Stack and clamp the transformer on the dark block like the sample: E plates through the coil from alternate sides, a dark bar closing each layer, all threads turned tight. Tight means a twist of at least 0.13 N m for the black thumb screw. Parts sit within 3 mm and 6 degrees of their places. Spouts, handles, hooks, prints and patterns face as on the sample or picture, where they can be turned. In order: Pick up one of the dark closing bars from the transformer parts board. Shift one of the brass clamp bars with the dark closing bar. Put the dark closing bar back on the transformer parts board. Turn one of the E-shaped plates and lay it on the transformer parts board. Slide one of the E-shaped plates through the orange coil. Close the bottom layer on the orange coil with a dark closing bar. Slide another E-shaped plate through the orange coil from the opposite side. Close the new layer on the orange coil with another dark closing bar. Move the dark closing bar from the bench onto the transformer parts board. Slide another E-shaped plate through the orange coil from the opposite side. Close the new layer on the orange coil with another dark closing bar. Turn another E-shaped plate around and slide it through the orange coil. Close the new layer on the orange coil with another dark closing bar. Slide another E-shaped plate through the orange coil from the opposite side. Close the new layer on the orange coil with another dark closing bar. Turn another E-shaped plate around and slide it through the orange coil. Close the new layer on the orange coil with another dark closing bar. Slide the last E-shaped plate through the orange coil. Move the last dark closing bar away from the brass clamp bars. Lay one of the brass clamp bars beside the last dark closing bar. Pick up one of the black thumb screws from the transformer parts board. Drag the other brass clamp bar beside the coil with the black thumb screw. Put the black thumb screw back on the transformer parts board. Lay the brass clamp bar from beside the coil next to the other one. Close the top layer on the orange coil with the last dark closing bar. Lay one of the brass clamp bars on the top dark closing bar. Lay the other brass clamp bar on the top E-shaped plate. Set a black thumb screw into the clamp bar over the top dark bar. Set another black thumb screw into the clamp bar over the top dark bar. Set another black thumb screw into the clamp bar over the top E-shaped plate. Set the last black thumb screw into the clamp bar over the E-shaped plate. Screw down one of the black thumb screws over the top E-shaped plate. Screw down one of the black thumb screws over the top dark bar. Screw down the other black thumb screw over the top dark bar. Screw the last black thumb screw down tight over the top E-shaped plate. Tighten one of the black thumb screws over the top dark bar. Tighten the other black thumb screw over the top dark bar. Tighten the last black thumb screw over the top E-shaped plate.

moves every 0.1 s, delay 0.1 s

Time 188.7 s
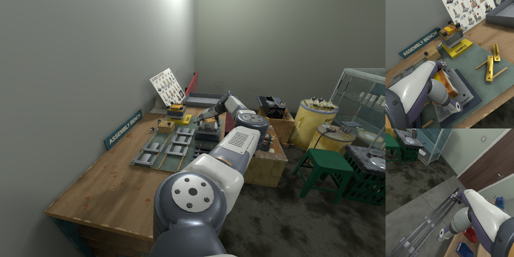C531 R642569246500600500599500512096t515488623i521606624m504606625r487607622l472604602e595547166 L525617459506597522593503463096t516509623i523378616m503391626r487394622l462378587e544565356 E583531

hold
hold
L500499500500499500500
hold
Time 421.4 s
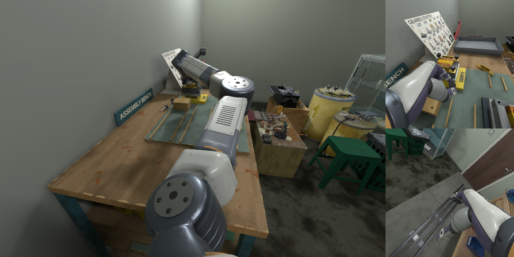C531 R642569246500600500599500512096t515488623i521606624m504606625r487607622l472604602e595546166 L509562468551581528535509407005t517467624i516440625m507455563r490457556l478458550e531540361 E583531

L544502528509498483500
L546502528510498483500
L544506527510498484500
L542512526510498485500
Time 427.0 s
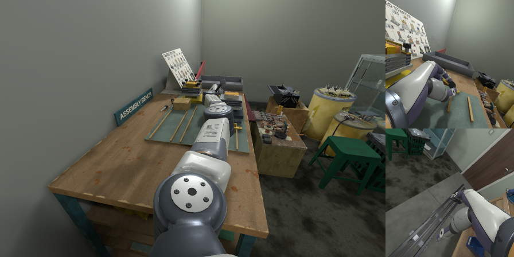C531 R642569246500600500599500512096t515488623i521606624m504606625r487607622l472604602e595546166 L549581493575544550537535414006t515468624i515439625m506455563r490457556l478458550e521563367 E583531

L502499498496501501500t502487496i502513496
L502498498495501501500i502512496
L502499497495502502500t502486496
L502499497495502502500
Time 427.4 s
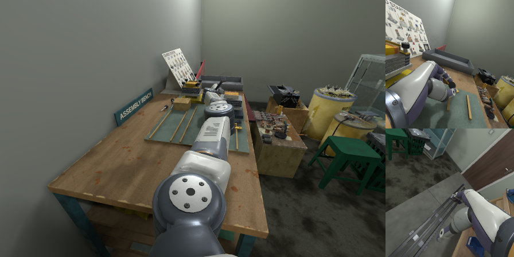C531 R642569246500600500599500512096t515488623i521606624m504606625r487607622l472604602e595546166 L550581492575548546535530411006t515469624i516439625m506455563r490457556l478458550e522561366 E583531

L502498496495502502500
Re500500501 L503498495495502502500e502491500
L505497494494502504500
L505496495494502505500
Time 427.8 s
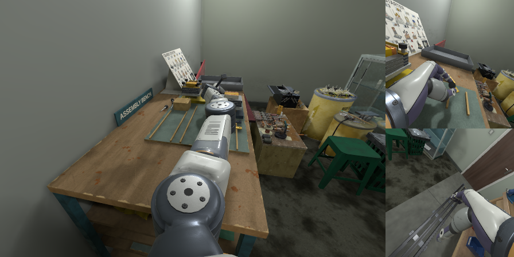C531 R642569246500600500599500512096t515488623i521606624m504606625r487607622l472604602e595546166 L551581490574553540532525409006t515469624i516439625m506455563r490457556l478458550e523558366 E583531

L506496495494501507500
L504497496496500506500
L503498497498500504500
hold
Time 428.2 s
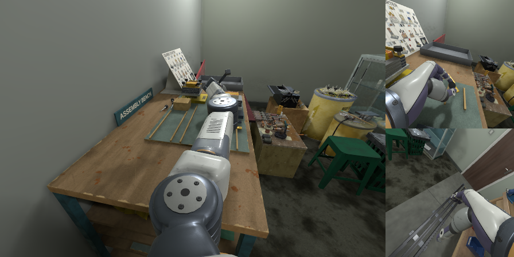C531 R642568246500600500599500512096t515488623i521606624m504606625r487607622l472604602e595546166 L553579488570562535529520406006t515469624i516440625m506455563r490457556l478458550e524555366 E583531

hold
hold
L501500500
L501500499500501501500
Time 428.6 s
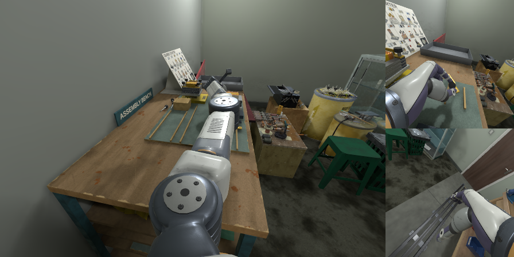C531 R642568246500600500599500512096t515488623i521606624m504606625r487607622l472604602e595546166 L553579487569564535528520406006t515469624i516440625m506455563r490457556l478458550e525555366 E583531

L502499498500502504500
L504498495500504506500
L505497493500506509500
L505496491500507510500
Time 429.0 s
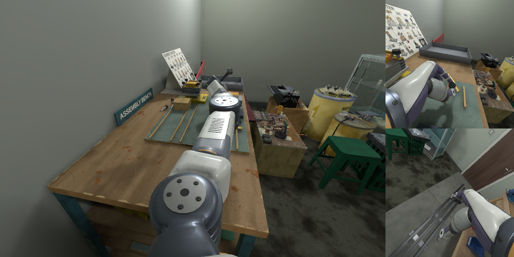C531 R642568246500600500599500512096t515488623i521606624m504606625r487607622l472604602e595546166 L554579486567567533525522406006t515469624i516440625m506455563r490457556l478458550e525555365 E583531

L504497490499508510500
L504497490497508508500
L503498491495506506500
L502498491494504505500
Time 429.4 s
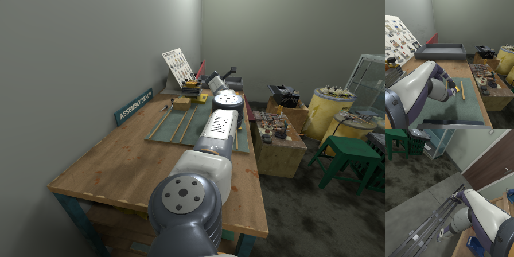C531 R642569246500600500599500512096t515488623i521606624m504606625r487607622l472604602e595546166 L555578482560576525511523403006t515469624i516440625m506455563r490457556l478458550e526552365 E583531

L502498490493501504500
L502499490493499504500
L503499491493498503500
L502499493495499502500
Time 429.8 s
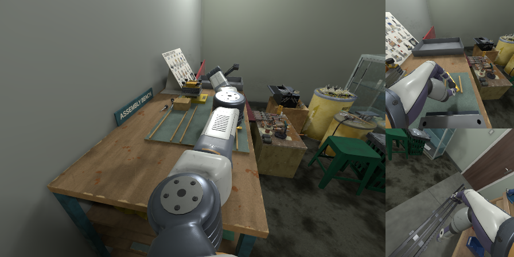C531 R642568246500600500599500512096t515488623i521606624m504606625r487607622l472604602e595546166 L556577478556581516508514401006t515469624i516440625m506455563r490457556l478458550e527551365 E583531

hold
hold
Lt504486496
hold
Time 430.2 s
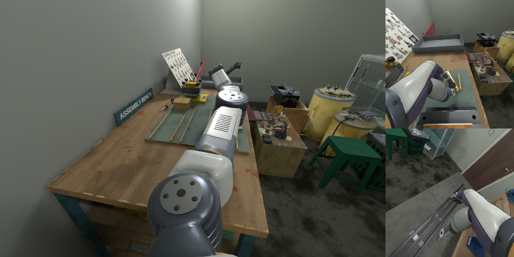C531 R642568246500600500599500512096t515488623i521606624m504606625r487607622l472604602e595546166 L556577476554583513509510401006t515469624i516440625m506455563r490457556l478458550e529550364 E583531

hold
hold
L501501499
hold
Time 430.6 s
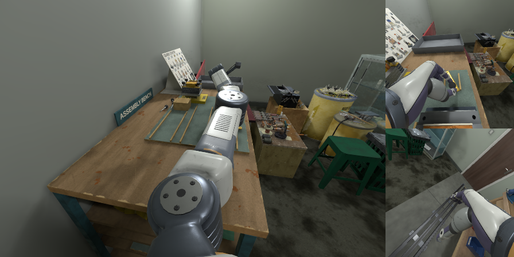C531 R642568246500600500599500512096t515488623i521606624m504606625r487607622l472604602e595546166 L556577476554583513509510401007t516469624i516440625m506455563r490457556l478458550e529550364 E583531

hold
hold
L502500499498498501500
L503499497497496502500
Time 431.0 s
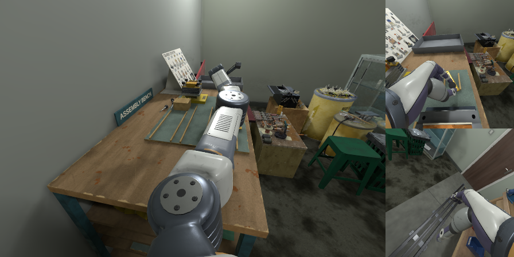C531 R642568246500600500599500512096t515488623i521606624m504606625r487607622l472604602e595546166 L556577476554583514509511401007t516469624i516440625m506455563r490457556l478458550e529550364 E583531

L504499495497496503500
L504499495497496503500
L503499496497496503500t501485496
L503500496497496503500
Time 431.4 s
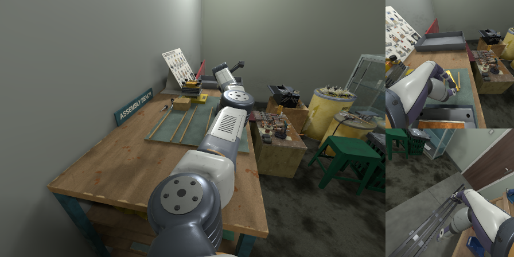C531 R642569246500600500599500512096t515488623i521606624m504606625r487607622l472604602e595546166 L558577475550585513514507401007t516469624i516440625m506455563r490457556l478458550e532550363 E583531

hold
L501500499
hold
hold
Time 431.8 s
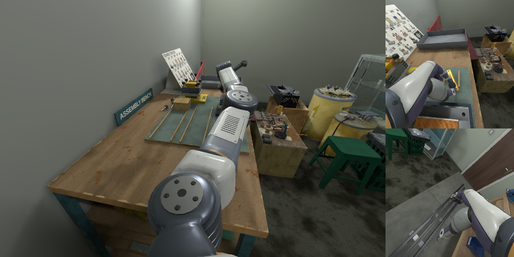C531 R642568246500600500599500512096t515488623i521606624m504606625r487607622l472604602e595546166 L558577474548587513518505402006t515469625i516440625m506455563r490457556l478458550e534549362 E583531

hold
L499501500 B501500500
L497501500 B503499500
L494501501 B505498500
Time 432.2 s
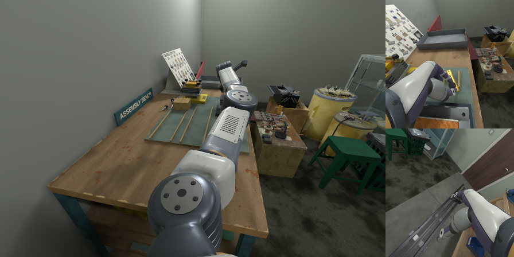C531 R642568246500600500599500512096t515488623i521606624m504606625r487607622l472604602e595546166 L558577474548587513517505402006t515469625i516440625m506455563r490457556l478458550e533549362 E583531

L493500501 B507498500
L491500502 B509497500
L489501503 B511496500
L488500502 B512496500
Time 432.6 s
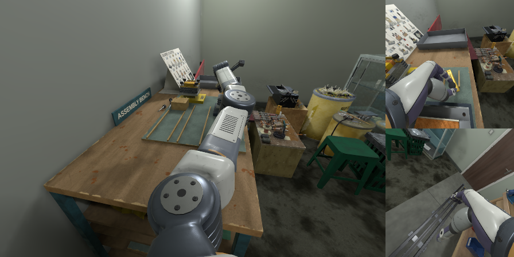C531 R642568246500600500599500512096t515488623i521606624m504606625r487607622l472604602e595546166 L555577474548587513517505402006t515469625i516440625m506455563r490457556l478458550e532549362 E583531

L488501503 B513496500
L486500503 B514496500
L484501503 B514495500
L484501504 B515494500
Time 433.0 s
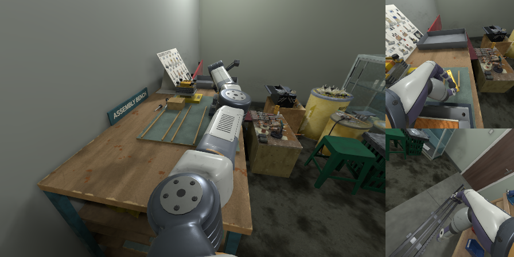C531 R642568246500600500599500512096t515488623i521606624m504606625r487607622l472604602e594546167 L549577475548587513517505402006t515469625i516440625m506455563r490457556l478458550e529549364 E583531

L484500503t503486495i502511497 B515495500
L484501504 B515495500
L485501504 B514495500
L485500503 B514495500
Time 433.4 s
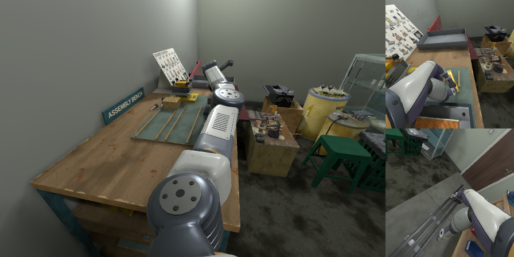C531 R642569246500600500599500512096t515488623i521606624m504606625r487607622l472604602e594546167 L542577477548587513517505402006t516468624i516439626m506455563r490457556l478458550e525549365 E583531

L487501503 B513496500
L488501502 B512496500
L489501502 B511496500
L490500502 B509497500
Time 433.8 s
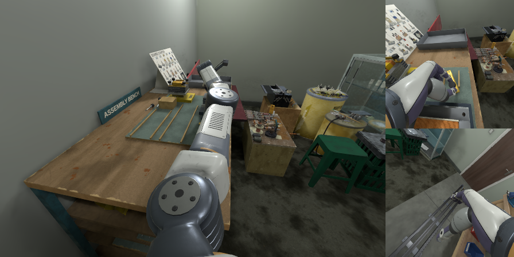C531 R642568246500600500599500512096t515488623i521606624m504606625r487607622l472604602e594546167 L536577478548587513517505402006t516468624i516438626m506455563r490457556l478458550e521549367 E583531

L493501502 B507498500
L494501502 B505498500
L497501501 B503499500
hold
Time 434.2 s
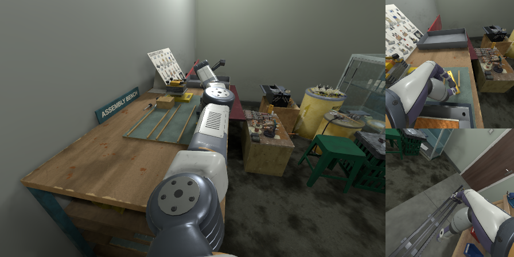C531 R642568246500600500599500512096t515488623i521606624m504606625r487607622l472604602e595546166 L534577479548587513517505402006t517467624i516438626m506455563r490457556l478458550e518549367 E583531

Lt501488497i501514496
hold
hold
hold
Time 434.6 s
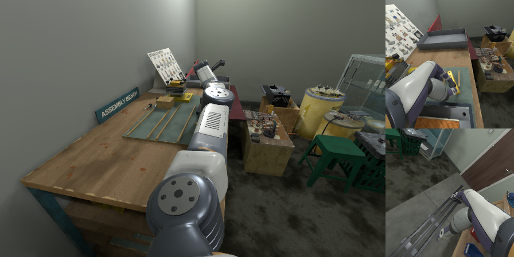C531 R642568246500600500599500512096t515488623i521606624m504606625r487607622l472604602e595546166 L533577479548587513517505402006t517468624i515439626m506455563r490457556l478458550e518549367 E583531

L503500498499495502500
L505500495498490504500
L510499492498486505500
L511499491497484506500t500487496
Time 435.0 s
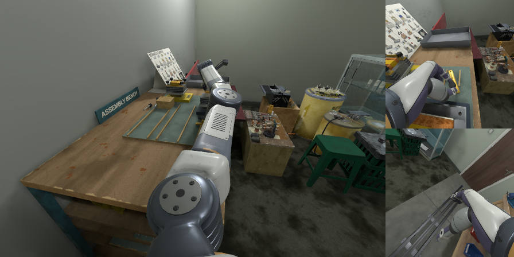C531 R642568246500600500599500512096t515488623i521606624m504606625r487607622l472604602e595546166 L534576477543589516526504404006t517468624i515439626m506455563r490457556l478458550e524549366 E583531

L512499492496487508500
L511500494496490508500
L512500494497491507500
L513500494497490507500
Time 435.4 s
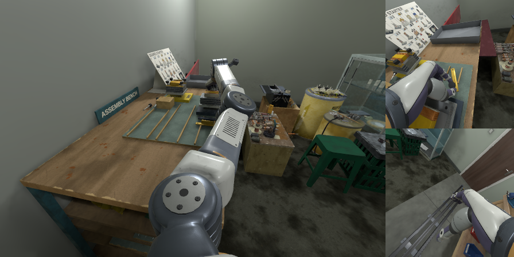C531 R642568246500600500599500512096t515488623i521606624m504606625r487607622l472604602e595546166 L538576475531593519543504410006t515468624i515439626m506455563r490457556l478458550e532551363 E583531

L513500494497489505500
L510501495498488503500
L508500495499490502500
L507500496499492501500
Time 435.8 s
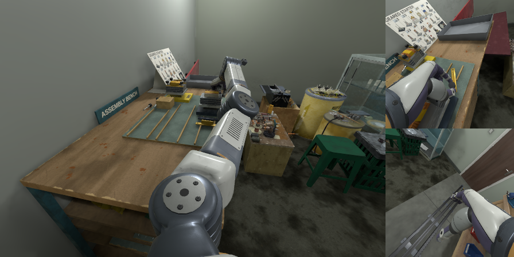C531 R642568246500600500599500512096t515488623i521606624m504606625r487607622l472604602e595546166 L543576472521596520557505418006t514468624i515439626m506455563r490457556l478458550e534551362 E583531

L505501498
hold
L500500500
hold
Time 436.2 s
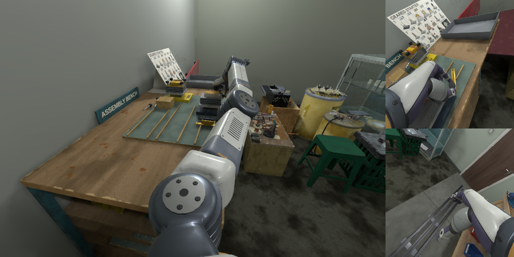C531 R642568246500600500599500512096t515488623i521606624m504606625r487607622l472604602e595546166 L544576472520596521561505421006t514468624i515439626m506455563r490457556l478458550e534550362 E583531

hold
L501499500
L501496500
L500493499
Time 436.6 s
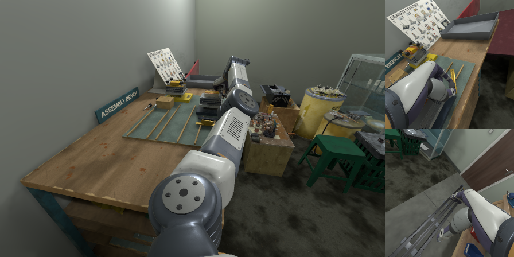C531 R642568246500600500599500512096t515488623i521606624m504606625r487607622l472604602e595546166 L544576472520596521561505421006t514468624i515439626m506455563r490457556l478458550e534550362 E583531

L499490499
L498486498
L493481497
L485477498500501499500
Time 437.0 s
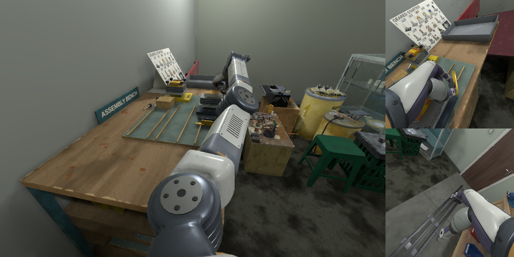C531 R642568246500600500599500512096t515488623i521606624m504606625r487607622l472604602e595546166 L544571471520596521561505421006t515468624i515439626m506455563r490457556l478458550e533547362 E583531

L475474499
L465471498501503498500
L459470496501504497500e499486498
L457471494501505497500
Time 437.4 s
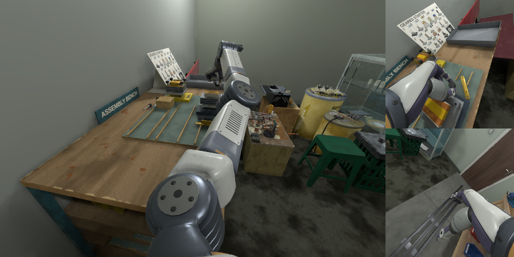C531 R642568246500600500599500512096t515488623i521606624m504606625r487607622l472604602e595546166 L532559470523595521558504419006t515468624i515439626m506455563r490457556l478458550e532543362 E583531

L455473494501505497500
L451480495501505497500
L448489495501505497500
L448496494501505497500
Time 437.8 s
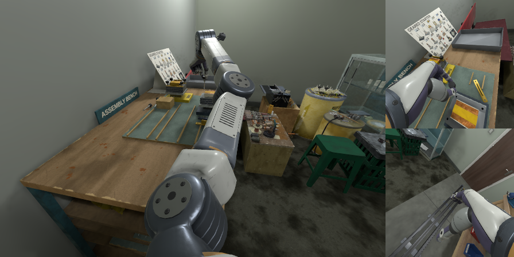C531 R642569246500600500599500512096t515488623i521606624m504606625r487607622l472604602e595546166 L513549468529594520552502415006t515468624i515439626m506455563r490457556l478458550e528537362 E583531

L448499494501504497500
L448502494501504497500e476492505
L447506494501505497500e473493505
L450511494501505497500t503487496e472497506
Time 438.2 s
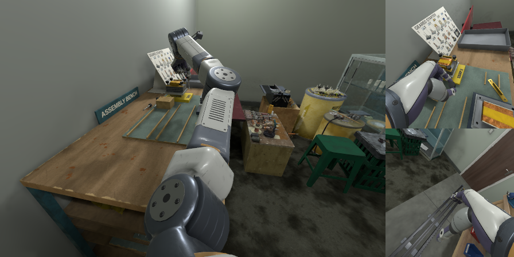C531 R642568246500600500599500512096t515488623i521606624m504606625r487607622l472604602e595546166 L491549465534592519547501412006t515468624i515439626m506455563r490457556l478458550e520534364 E583531

L453516494501504497500e472502507
L460517495500504498500e474504505
L466517496500503498500
L473515497500503498500
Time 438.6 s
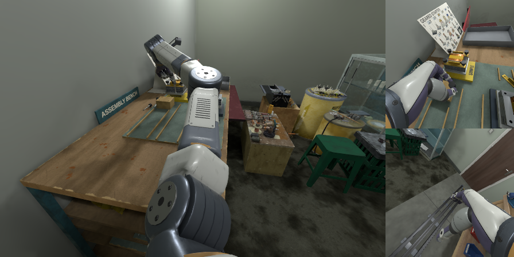C531 R642569246500600500599500512096t515488623i521606624m504606625r487607622l472604602e595547166 L473556463539591517541500409006t516468624i515439626m506455563r490457556l478458550e508534366 E583531

L479514498
L488512499
L495509499
L499505500
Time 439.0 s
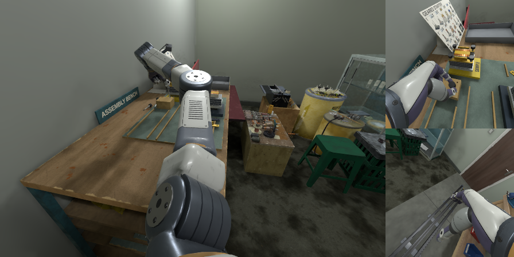C531 R642569246500600500599500512096t515488623i521606624m504606625r487607622l472604602e595546166 L465561462541590517539499408006t516468624i515439626m506455563r490457556l478458550e502537367 E583531

L500503500
hold
hold
hold
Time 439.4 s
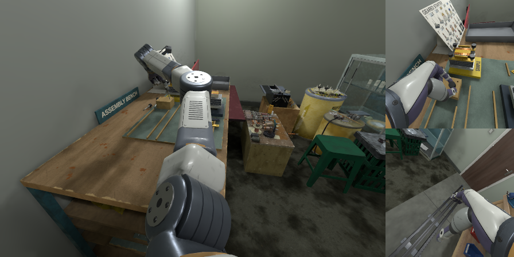C531 R642569246500600500599500512096t515488623i521606624m504606625r487607622l472604602e595546166 L465563462540590517539500408006t516468624i515439626m506455563r490457556l478458550e502537368 E583531

L501501499500501505500
L502502499500501509500t500488496i502514495
L503503500500501509500
L502502500499500508500
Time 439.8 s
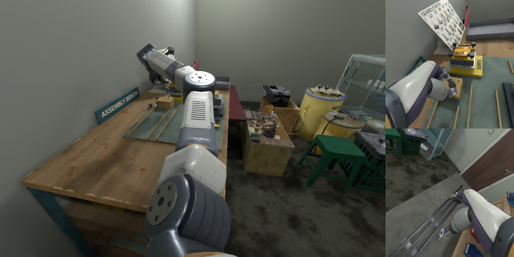C531 R642569246500600500599500512096t515488623i521606624m504606625r487607622l472604602e595546166 L465563462533593516538503408006t516468624i515439626m506455563r490457556l478458550e504537368 E583531

L501501499499500505500
hold
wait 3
L500501500
L500502500
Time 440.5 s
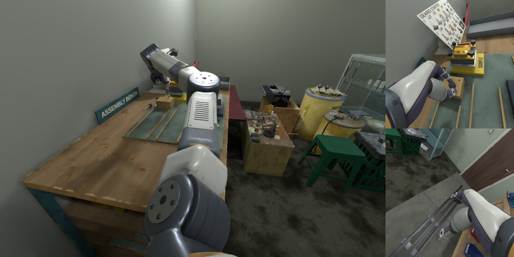C531 R642569246500600500599500512096t515488623i521606624m504606625r487607622l472604602e595546166 L465564462528595516538504408006t515468624i515439626m506455563r490457556l478458550e507538367 E583531

L500503500
L500504500
L500506500
L500508500
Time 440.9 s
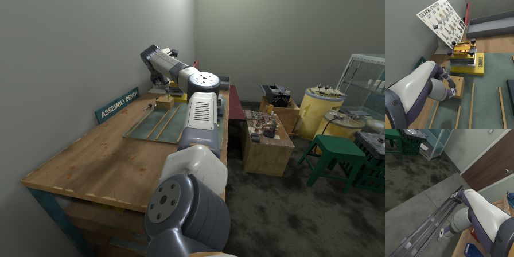C531 R642569246500600500599500512096t515488623i521606624m504606625r487607622l472604602e595546166 L465565462528595516538504408006t515468624i515439626m506455563r490457556l478458550e507538367 E583531

L500512500
L500515500
L500517500
L500516500
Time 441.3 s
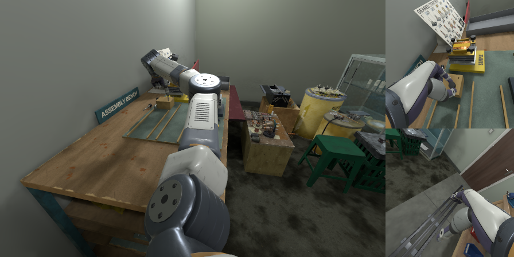C531 R642569246500600500599500512096t515488623i521606624m504606625r487607622l472604602e595546166 L465570462528595516538504408006t515468624i515439626m506455563r490457556l478458550e509539368 E583531

L500512500
L500508500
L500504500
hold
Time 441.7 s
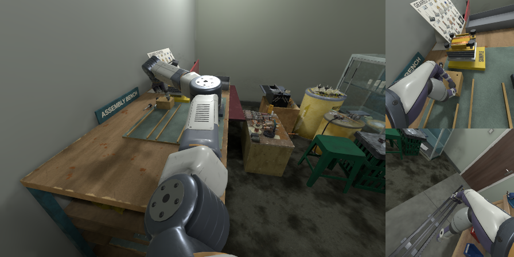C531 R642569246500600500599500512096t515488623i521606624m504606625r487607622l472604602e595546166 L465575462528595516538504408006t515468624i515439626m506455563r490457556l478458550e510540368 E583531

hold
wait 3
L499499500
hold
hold
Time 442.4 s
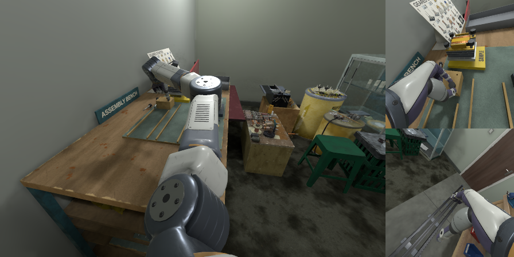C531 R642569246500600500599500512096t515488623i521606624m504606625r487607622l472604602e595546166 L465575462528595516538504408006t515468624i515439626m506455563r490457556l478458550e509540368 E583531

hold
Lt501493498i501506498
Lt500500501i500501500
Lt500502500i500498500
Lt500504500i500496500
Lt500505499i500493499m500500502r500501502l500501501
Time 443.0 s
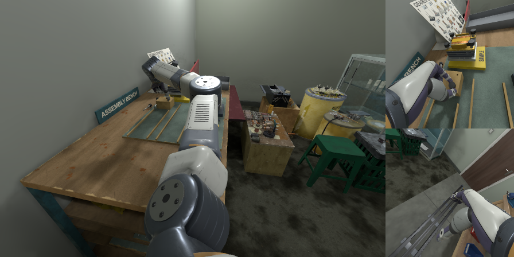C531 R642569246500600500599500512096t515488623i521606624m504606625r487607622l472604602e595546166 L465575462528595516538504408009t515470625i515438626m506455563r490457556l478458550e509541368 E583531

Lm500501505r500502505l501503503
Lt500502500i500497500m500501504r500501504l501502504
Lm500501507r500503504l501501506
Lm500500504r500502504l501500505
